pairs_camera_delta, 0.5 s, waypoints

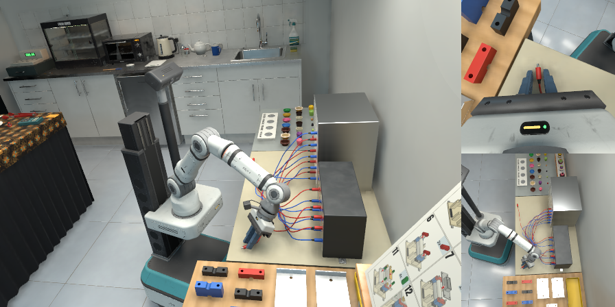R 65 328 1219, -45 85 27, -32 -44 84, 21. Base. Camera 909, -11 -87 -49

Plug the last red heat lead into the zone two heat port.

position x=+1 y=+7 z=+4 rotation rx=+0.0 ry=+0.0 rz=-0.1 grip=-21
